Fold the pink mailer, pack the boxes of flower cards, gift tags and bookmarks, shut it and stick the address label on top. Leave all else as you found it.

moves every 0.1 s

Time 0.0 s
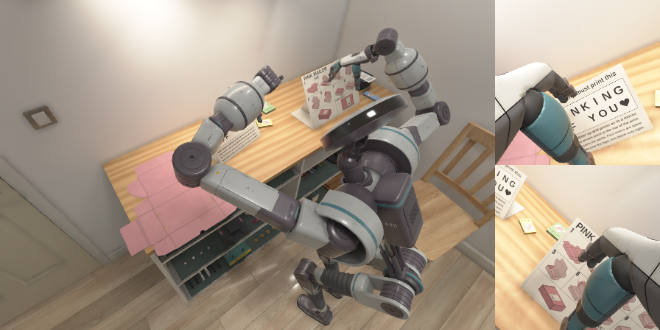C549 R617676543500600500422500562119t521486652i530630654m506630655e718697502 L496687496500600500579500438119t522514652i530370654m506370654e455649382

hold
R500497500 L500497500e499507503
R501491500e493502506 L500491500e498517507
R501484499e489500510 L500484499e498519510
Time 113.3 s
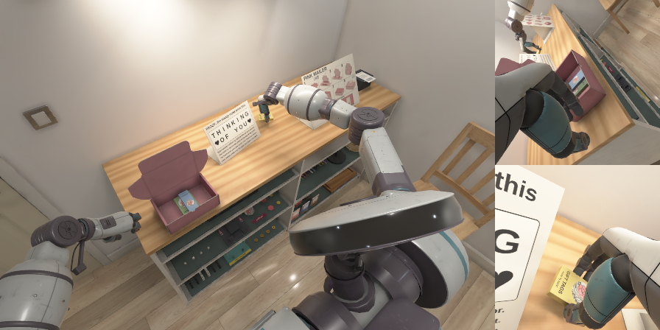C549 R519727545508600505476497597048t521522653i530591654m505591654e607660439 L391705355479594527420500439030t522467653i530417655m505417654e400649218

hold
Rt502525495
hold
R500497499500499500500
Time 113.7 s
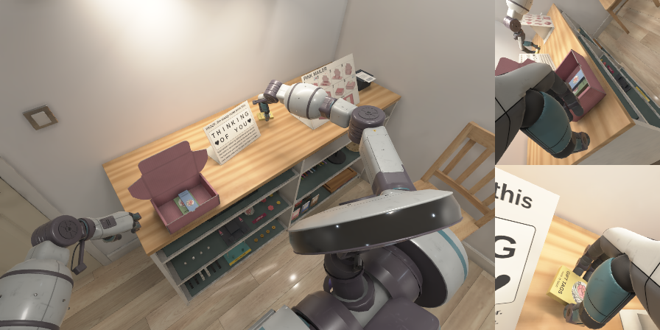C549 R519727545508600504476498597048t521522653i530591655m506591655e607658439 L391705355479594527420500439030t522467653i530417655m505417654e400649218

R500486495500493500500
R500473491500486500500
R499459486499478500500
R498451480499473500500t502524496i500485497m500492498e525483497
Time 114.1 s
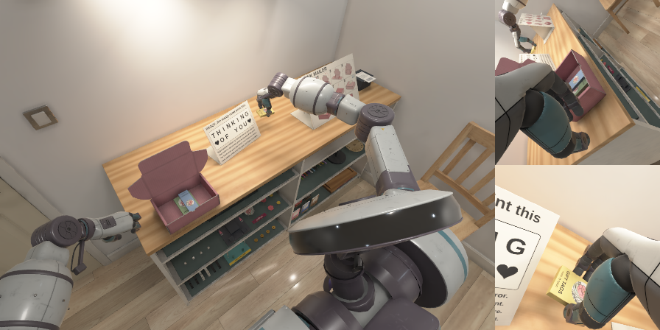C549 R519714540507600506454498589048t521522653i530591655m506591655e613655439 L391705355480594527420500439030t522467653i530417655m505417654e400649218

R497448475499470500500e525483496
R496450471499469500500e523486495
R494454466499469500500e519489496
R492459461499471500500t502523495e518491495
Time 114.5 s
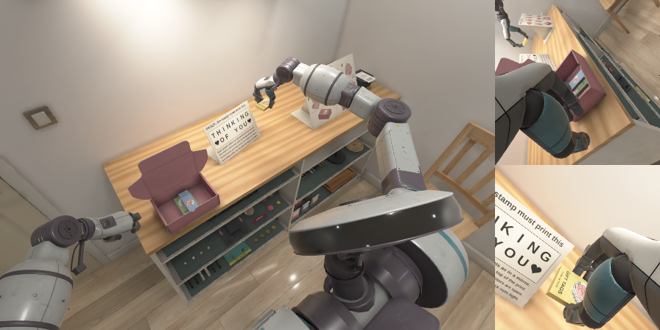C549 R517695528505599510421498562048t521522653i530591655m506591655e623649437 L391705355480594527420500439030t522467653i530417655m505417654e400649218

R490469455499474500500i499486497e516495496
R487474450499477500500t502523496e513496497
R486486447498482500500e514500496
R484494445498485500500e513500496
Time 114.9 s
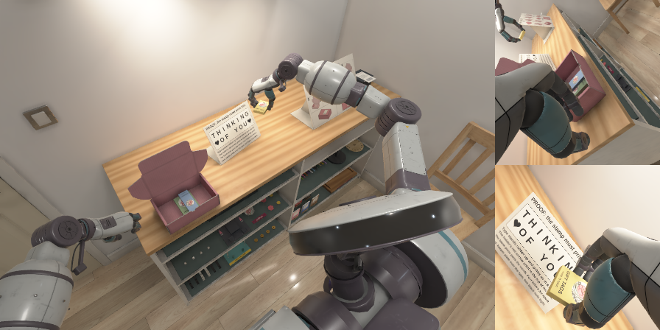C549 R512686508502599511407498536049t521522653i530591655m506591655e630648435 L391705355480594527420500439030t522467653i530417655m505417654e400649218

R483499445498488500500e510499497
R483501444498488500500e507499498
R483501444498489500500
R483500445499489500500
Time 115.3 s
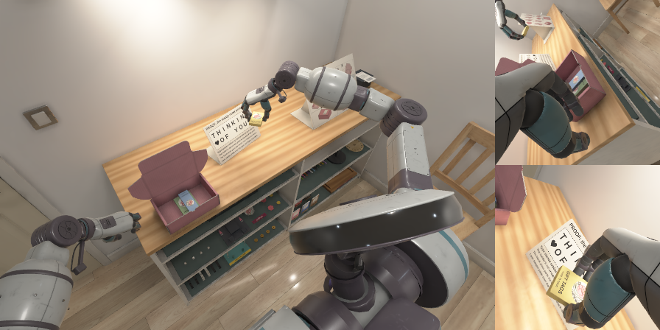C549 R505686485501599511402499520049t521522653i530591655m506591655e634648434 L391705355480594527420500439030t522467653i530417655m505417654e400648218

R483501444499489499500
R483501444499488499500
R482500444499488500500t501524495i500485497e497498501
R482502445499488500500e494498502
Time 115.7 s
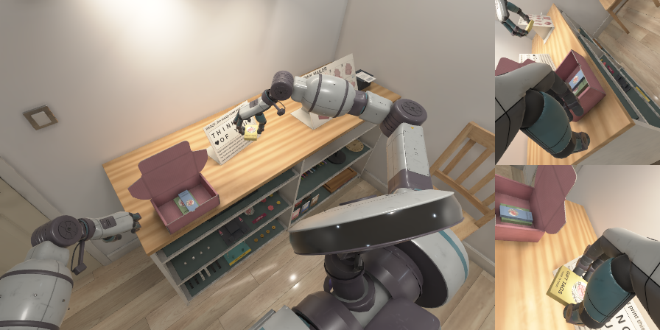C549 R498686462500599511400499504049t521522653i530591655m506591655e634648434 L391705355480594527420500439030t522467653i530417655m505417654e400648218

R479506447499486500500e490500503
R475513450499483500500e481505506 Le501499501
R470520458499480500500e472509508
R467533465498477499500e467515509
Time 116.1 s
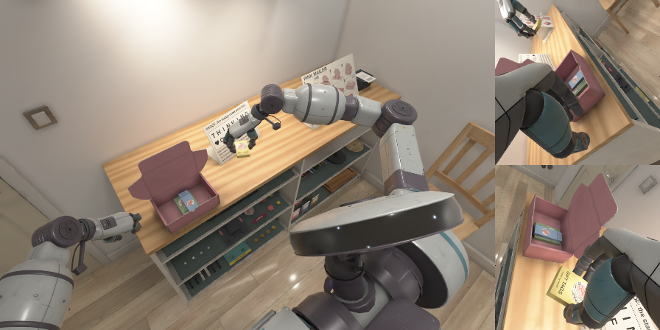C549 R488692443498599511402500478049t520522653i530591655m506591655e627650436 L392705355479594527420500439030t522467653i530417655m505417654e400649218

R463533474499475500500
R462536479499476500500
R461536479499478500500
R458529477500482500500e451517505
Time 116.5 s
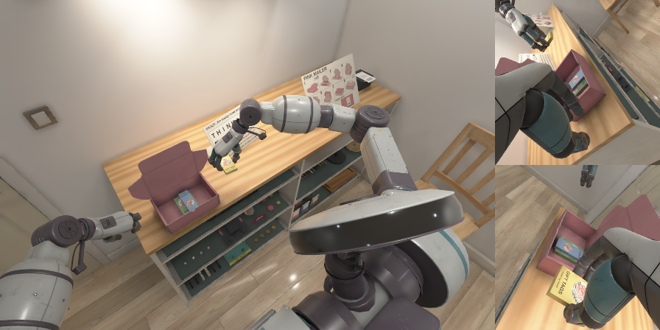C549 R471706433494599508415500448049t520522653i530591655m506591655e609658439 L391705355479594527420500439030t522467653i530417655m505417654e400648218

R455522474500487500500e451511502
R453515472500492501500e451507500
R452507470e453502498
R454507469e455501497
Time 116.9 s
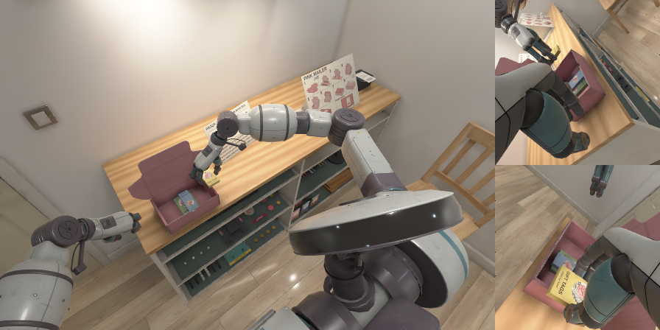C549 R452713421493600507421499439049t520522653i530591655m506591655e589661439 L391705355479594527420500439030t522467653i530417655m505417654e400648218

R453504470e455500495
R454506471e456502493
R460514475500500501500e462507492
R469523480e470513492
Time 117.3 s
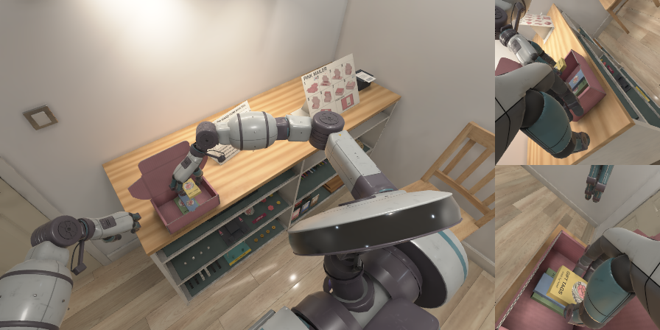C549 R434717409493600507421499439049t520522653i530591655m506591655e570662436 L391705355479594527420500439030t522467653i530417655m505417654e400649218

R482533488e483518494
R492538496e493519496
R499533500e501517498
R500522501e502511499
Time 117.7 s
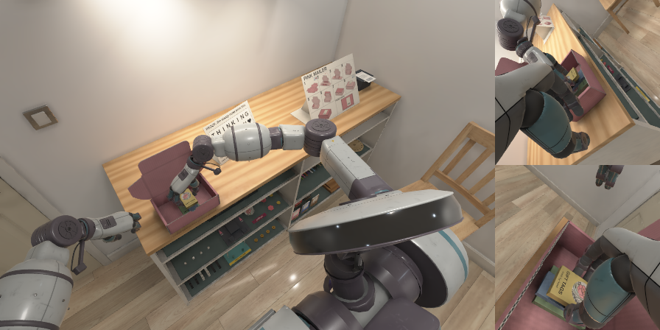C549 R431730407493599507421499439049t520522653i530591655m506591655e565669434 L391705355479594527420500439030t522467653i530417655m505417654e400648218

R501516500500500501500e502508500
R500513500t502518497i500489498m500493498
R500508500t501506499i500496499m500498499
R501505500t500499500i500501500m500501500
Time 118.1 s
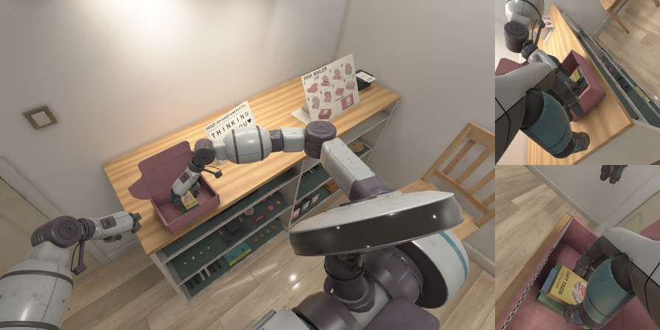C549 R431733407492599507421498439050t520521653i530591654m506591654e565671434 L392705355479594527420500439030t522467653i530417655m505417654e400649218

hold
Ri500501500m500501500
Rt501500500i500501500m500501500
Rt500498500i500503500m500503500
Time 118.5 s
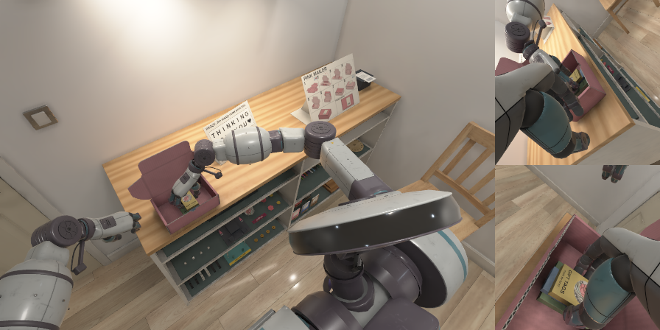C549 R431735407492599507421498439054t520519653i530593655m505593654e566672434 L391705355479594527420500439030t522467653i530417655m505417654e400649218

R500500500t500494500i500508500m500508500
Rt501495500i500507500m500507500
Rt501498500i500504500m500504500
Rt501501500
Rm500499500
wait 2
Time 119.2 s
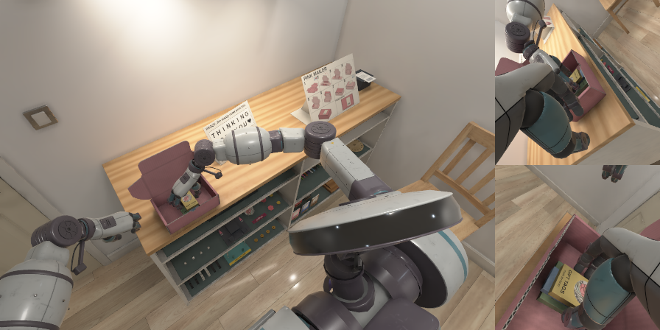C549 R431735407492599507421498439064t521516653i530600655m505600655e565672434 L391705355479594527420500439030t522467653i530417655m505417654e400649218

hold
hold
R500488500t500504500i500497500m500496500
R500475500t500505500i500495500m500495500
R503467502t500505500i500495500m500495500e503482503
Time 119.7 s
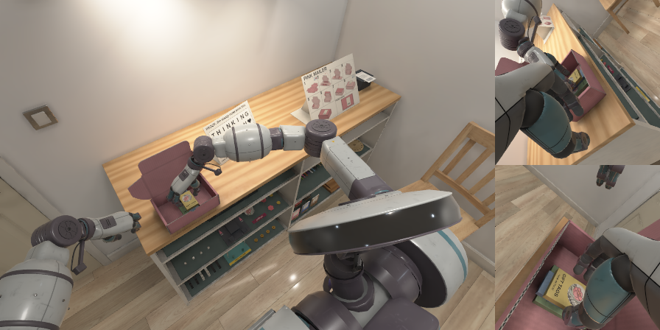C549 R431728407492599507421498439056t521519653i530597655m505596655e566670434 L391705355479594527420500439030t522467653i530417655m505417654e400649218

R508470503t500504500i500495500m500496500e508482504 L501498501501499500500
R518479508501500500500t500499500i499500500m501500500 L505490509503492498500
R528490512502500501500t500506500i500496500m500498500 L510480518505483495500
R536498517503500501500t500501500i500499500m500499500 L515471526507476493500
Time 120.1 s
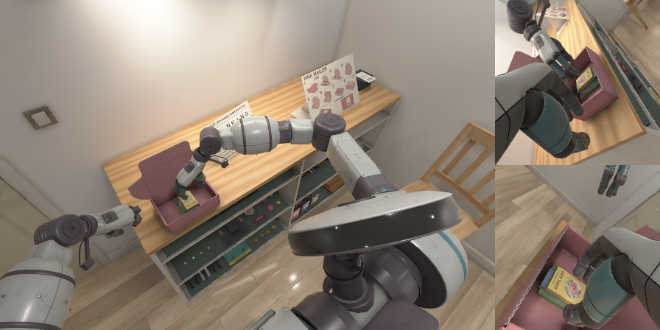C549 R439721411491599510421499439049t521523653i530593655m506593655e573665437 L394700360479594528431507428030t522467653i530417655m505417654e400648218

R540500518503500501500t500501500e541497507 L518466530508472492500
R535503516502500501500t500499500e537497505 L518466530509472492500
R527505512t500501500i500499500 L516469528509474492500
R520508509501500500500t500501500i500499500 L514472526509476493500
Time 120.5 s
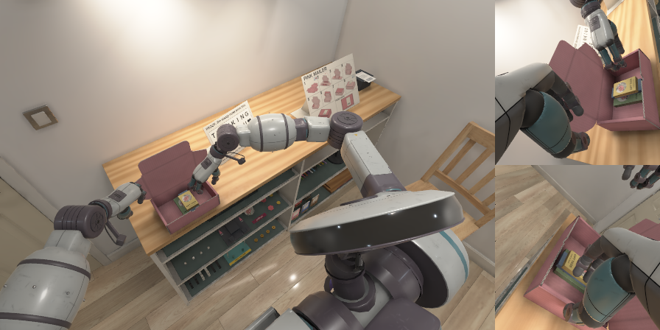C549 R453722417489599513421499439049t521523653i530592655m506592655e588664439 L401687372479593530465522409030t522467653i530417655m505417654e400644219

R513514505 L513473525508477493500
R507520504 L514473525508477493500
R503525502 L514472526508477494500e494500523
R501527501 L515473531508475494500e491506534
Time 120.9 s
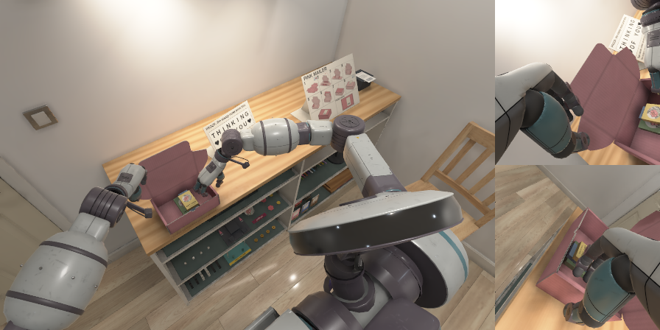C549 R455730419489599513421500439048t522524653i530592655m506592655e592668439 L406675383478592532499533406030t522467653i530417655m505417654e398642226

R500530500 L515474537509473492500e489509546
R500528501 L515478544510472492500
R500523501 L514485551509473493500
R500515500 L513492554508476494500
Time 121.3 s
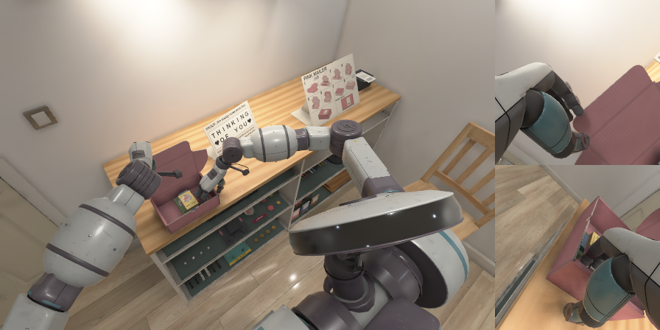C549 R455740419489599513421499439048t522524653i530591654m506592655e592673438 L412667401476591534538541417030t522467653i530417655m505417654e394643249

R501513500 L510500552506480495500
R501515501i500502501e499503500 L506510540505485498500e503503553
R501515501 L502520525504491500500e502507530
L499526512503495501500e500512512
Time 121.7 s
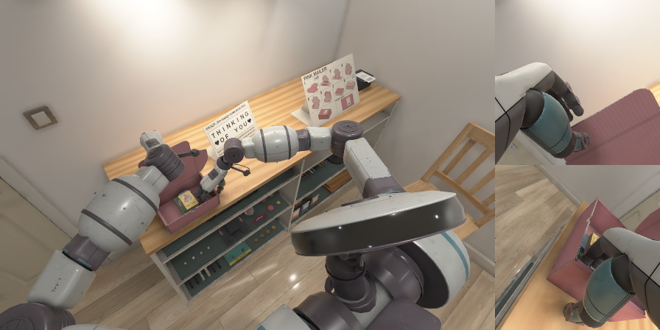C549 R455740419487598512421497439047t522524653i529590654m506592655e592674438 L415672415473589536554545429030t522467653i530417655m505417654e395644270

Ri501503501 L498526505503498501500e500514505
Ri501504501 L498520502
L499512501
Ri502505502 L499503502500500501500
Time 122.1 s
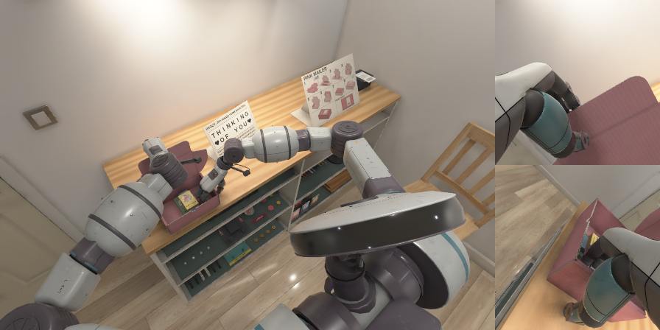C549 R455740418487598512421497439047t522524653i529590654m506592655e592674438 L414678415472588538554547430030t522467653i530417655m505417654e395648271

Ri502506502
hold
Ri502506502 L499503500504500503500
R501515501i502506502 L501505498510500508500
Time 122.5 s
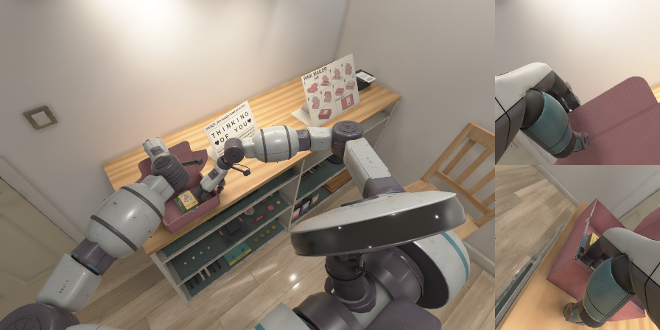C549 R455740419487598511421496439047t522524653i530590654m506592655e592674438 L415678415469586541552551432030t522467653i530417655m505417654e395649271

Ri502507502 L503509495516500512500
L504510494520500515500e498529486
L504512494523500517500e500531490
Ri502508502 L503511495523500518500
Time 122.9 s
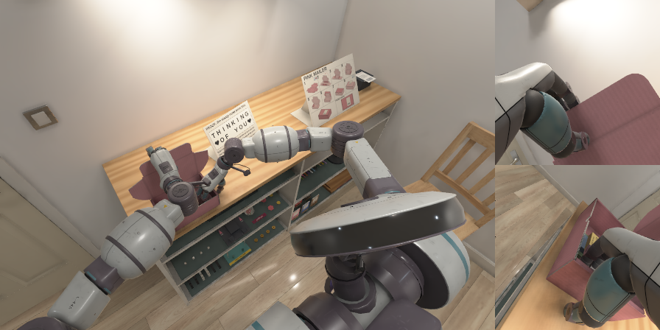C549 R455740419487598511420496439047t522524653i530590654m506592655e593674438 L416680413452562562538578451030t522467653i530417655m505417654e394660266

L503512496523500518500
L502512497523500518500e504536500
Ri502509501 L502513498524500518500e505534505
L502513498524500518500e506532509
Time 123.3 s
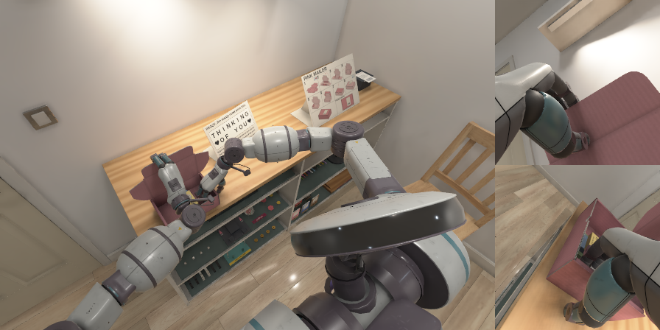C549 R455740419487598512420496440048t522524653i530591655m506592655e593674438 L417682412441526577516597480031t521467653i530414655m505417654e395674265

L502515497522500517500e507531511
L503517496521500517500i500504499e508529513
Ri501509501 L505523494518500514500i500506499e508527512
L507532491512500509500t500501500i500508498e507523508
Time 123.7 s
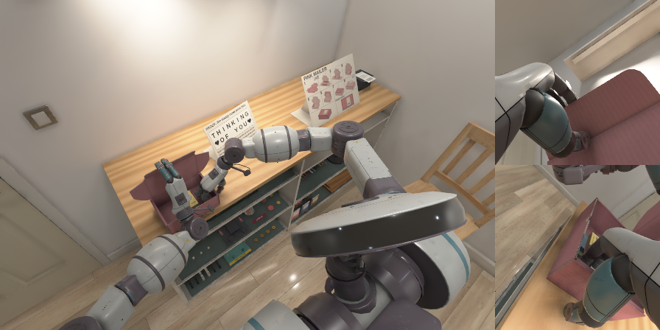C549 R455740419487598512420496440048t522524653i530591654m506592655e593674438 L420686408439492579496600507033t522466653i530409655m505417655e398685269

L506540493506500505500i500511498e507522506
Ri502509502 L500545499t500498500i500507499m500501500e507521507
L494542507t500494499i500504499m500503499e507518510
L490534513t501490498i500506499m501507498
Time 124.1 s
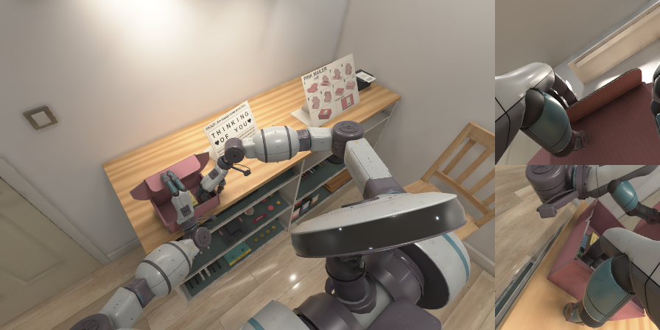C549 R455740419487598512420496440048t522524653i530592654m506592655e593675438 L421700408440487579492599511032t522463653i530412655m505411656e401693272

Ri502510502 L490525513i500508498m501509497
L493516508t500498500i500506499m501508498
Lt499509502i500502500m500503499
Lt499509502i500500501
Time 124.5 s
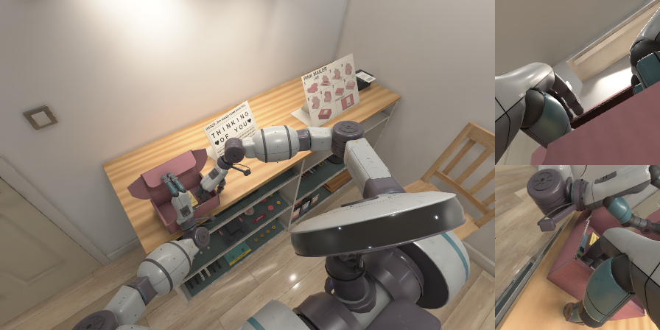C549 R455740419487598512421496439048t522524653i530592655m506592655e593674438 L419704410440487579492599510027t522463653i530416654m506415655e402695275

hold
Ri502510501
Rt500501500i501506501m500499500 L497503502t500501500
R500511500t500504500i500498500m500496500 L502501494497500497500t500504500i499498500m500499499
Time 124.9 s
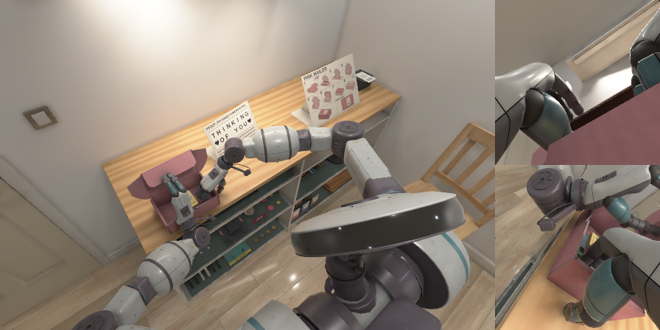C549 R455740419487598511421496439047t522524653i530592655m506592654e593675438 L419704410440488579493599510031t521467653i530415655m506415655e402695275

R500504500t500505500i500496500m500498500 L508498483493500495500t500505500i499496500m500497499
R500496500503500497500t501513498i500490499m500496499 L514493469488500491500m500497499e491485466
R500488500t501520495i500484497m500494498 L517488460484500487500i500498500e489477457
R500478500t499498500i501500500m500499500 L510484457480501482500t500501500m500499500e489469447
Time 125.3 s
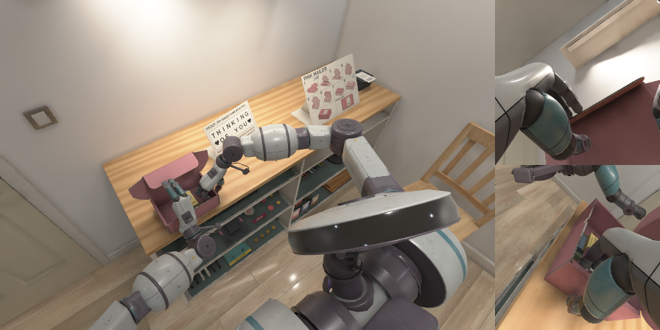C549 R455737419489598513421499439022t522540650i530579653m506586653e592672438 L425702397440512579508599491040t521472653i529411655m506411654e399690262

R501472499i500507501 L496483458476502477500i500500499e491462437
R501473500501499500500 L484483464475503476500i500501499m500500501e496463432
R501479501t500495501 L480486470477504478500
R501482503500498501500 L477488475478504480500m500501500
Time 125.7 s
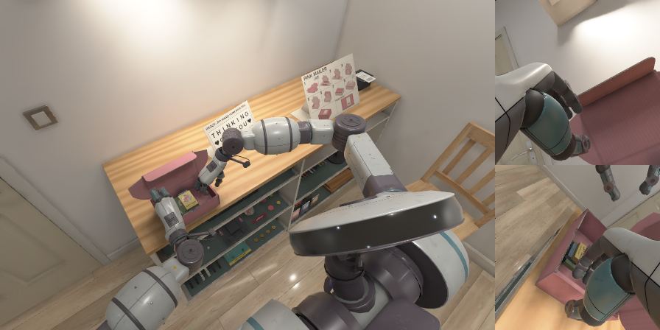C549 R456727419488598515421500438040t521528653i530588654m506588654e593667439 L419697382453555570536584459040t521472653i529411654m506411655e397675236

R502483505501497502500 L475489479478509486500
R503483507502495503500 L475491481477515494500
R504484507502494504500 L475492482479519499500
R505486507502493504500 L478493486483520503500
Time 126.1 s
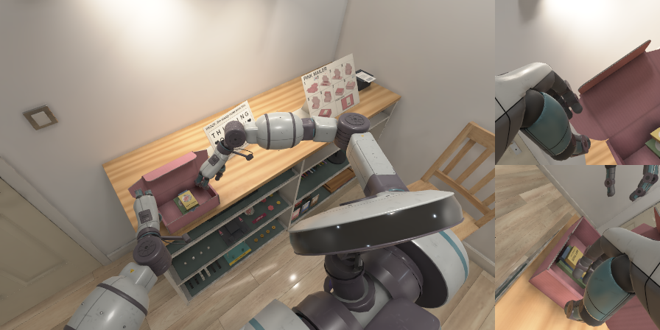C549 R457719422482597516426497433040t521527653i530588654m506588654e595666439 L410695374471577556530563429040t521472653i529411654m506412654e401661215

R505489509502493505500e510499500 L482496491488521506500
R505490510502493505500 L484499495490521508500
R505491510502494505500 L485499496492519509500
R505493508502494504500 L488499498494515508500
